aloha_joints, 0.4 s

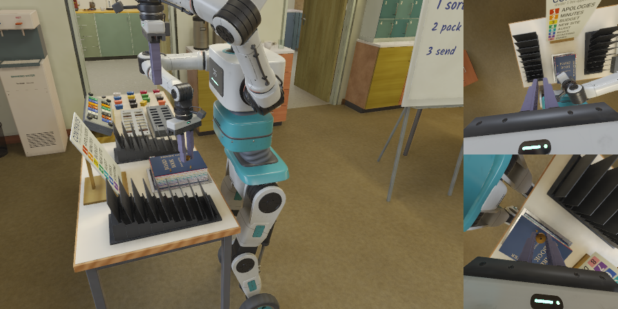R joints 89 9 -98 120 -95 81 -10, 266 22 920, -2 3 -100, 85 52 0, 26. L joints 150 31 -111 94 -40 101 -118, 361 146 1267, 0 0 -100, 6 -100 0, 14. Torso joints 399. Base. Camera 425 1107 1540, -26 -83 -49, -96 29 3
[2.611, 0.546, -1.936, 1.647, -0.704, 1.756, -2.066, 0.11, 1.562, 0.160, -1.718, 2.097, -1.650, 1.411, -0.178, 0.20, 0.399, 0.000, 0.000, 0.000]

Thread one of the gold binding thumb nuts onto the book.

[2.611, 0.546, -1.936, 1.647, -0.704, 1.755, -2.066, 0.11, 1.569, 0.145, -1.731, 2.069, -1.623, 1.406, -0.907, 0.00, 0.399, 0.000, 0.000, 0.000]
